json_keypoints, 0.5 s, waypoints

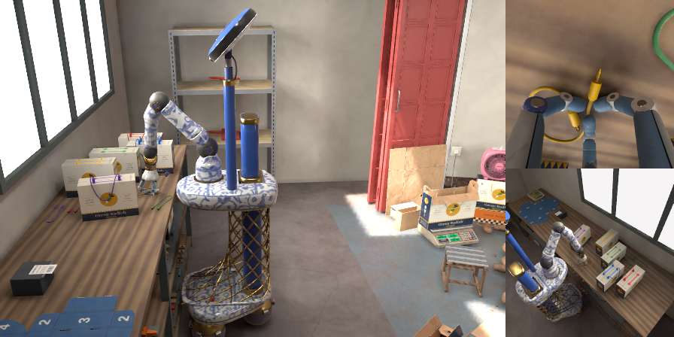R 390 -84 1, 8 3 -100, 26 97 5, 16, tips 0 -15 133, 13 7 133, -17 9 132. Base. Camera -35 2240 1039, -6 -93 -36, -100 7 -1
{"arm": {"points": [380.1, -87.4, 120.2, 385.5, -101.4, -0.2, 394.8, -66.4, 1.6], "thumb": [0.0, -14.8, 132.7], "index": [12.6, 7.4, 133.0], "middle": [-16.6, 9.1, 131.8]}, "base": [0.0, 0.0, 0.000]}

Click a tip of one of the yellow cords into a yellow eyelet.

{"arm": {"points": [377.5, -87.3, 120.1, 384.5, -93.2, 0.0, 389.6, -73.9, 1.0], "thumb": [0.0, -6.8, 132.8], "index": [4.0, 2.1, 132.8], "middle": [-17.1, 9.4, 132.6]}, "base": [-0.1, -0.1, 0.000]}
